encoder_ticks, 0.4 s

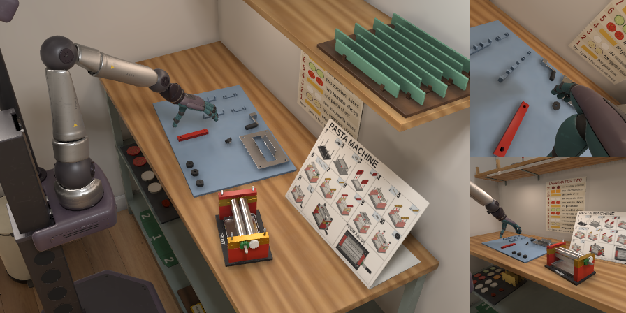R joints -65 19 -49 113 -6 21 32, 510 152 101, 1 0 -100, 100 -8 1, 96, tips 15 -24 116, 21 117 117, 4 118 118, -12 119 114, -28 115 94. Torso joints 618. Base. Camera -47 -1334 1290, 33 68 -65, 90 -44 -1
1305,2262,1494,3330,1982,2283,2409,96,15,-24,116,21,117,117,4,118,118,-12,119,114,-28,115,94,618,0,0,2048

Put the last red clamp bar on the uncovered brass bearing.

1331,2358,1558,3329,2030,2210,2432,96,15,-24,116,21,118,116,4,118,118,-12,119,114,-28,114,94,618,0,0,2048
